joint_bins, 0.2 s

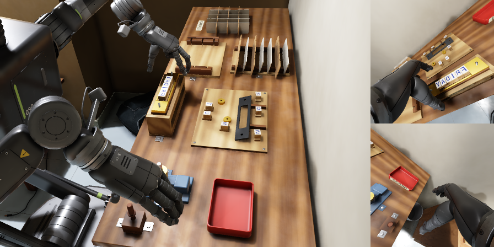R joints 103 66 -68 114 74 -87 46, 503 -295 993, 0 0 -100, 100 0 0, 96, tips 15 -12 123, 21 106 124, 4 106 125, -13 107 122, -28 104 102. L joints 135 67 -110 137 73 -76 73, 416 232 939, 0 0 -100, -100 -1 0, 96, tips 15 12 123, 23 -102 125, 7 -106 125, -10 -40 66, -21 -39 59. Torso joints 184. Base. Camera 668 -618 1480, -18 73 -66, 98 19 -6

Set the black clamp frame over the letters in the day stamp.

128 128 128 128 128 128 128 255 128 128 128 128 128 128 128 128 128 128 128 128 128 128 128 123 120 128 117 126 132 127 252 128 122 129 128 132 129 128 132 128 128 128 128 128 128 128 128 128 128 128
